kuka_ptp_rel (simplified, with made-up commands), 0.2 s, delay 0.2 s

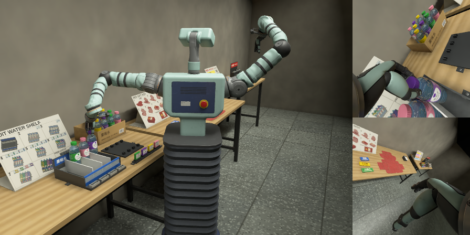R joints 7 130 23 86 152 -94 41, 381 -408 612, 0 0 -100, 100 0 0, 81, tips 13 -10 103, 18 89 104, 3 90 105. L joints 62 82 147 118 -18 -123 -104, -58 584 178, 1 1 -100, -73 -68 -2, 21, tips 12 -20 105, 18 -53 106, 3 -52 105. Torso joints 374. Base. Camera -1565 -8 759, 95 6 -30, 7 -100 0

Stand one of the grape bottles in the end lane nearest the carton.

R: PTP_REL {A1 -0.13, A2 -0.03, A3 -0.01, A4 0.23, A5 -0.18, A6 0.26, A7 0.03}
L: PTP_REL {A1 1.63, A2 1.87, A3 0.76, A4 -0.73, A5 -2.26, A6 3.70, A7 -2.92}
L: GRIP(5.6)
SET_torso({t1 1.2})
